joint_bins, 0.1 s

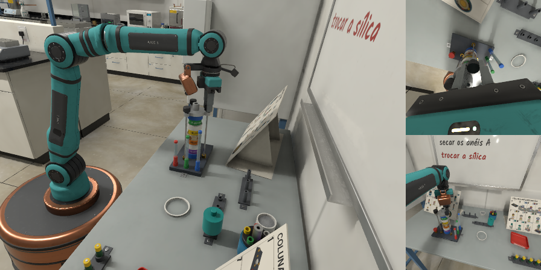R joints 0 9 78 0 93 153, 746 -4 248, 0 0 -100, 45 -89 0, 27. Camera 855 -831 588, -12 87 -49, 98 18 7

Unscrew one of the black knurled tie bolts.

128 128 128 128 128 87 42
